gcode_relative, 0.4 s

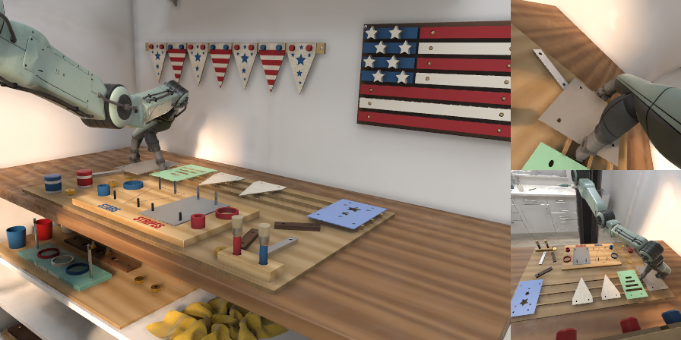R 516 622 28, 6 3 -100, -42 91 1, 115, tips 19 -12 148, 31 125 149, 8 125 150, -14 49 73. Base. Camera 159 -825 380, 45 86 -24, 89 -45 2

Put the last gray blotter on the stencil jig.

G91 G1 X-0.9 Y0.0 Z9.3 A0.0 B0.0 C0.0 S103.3
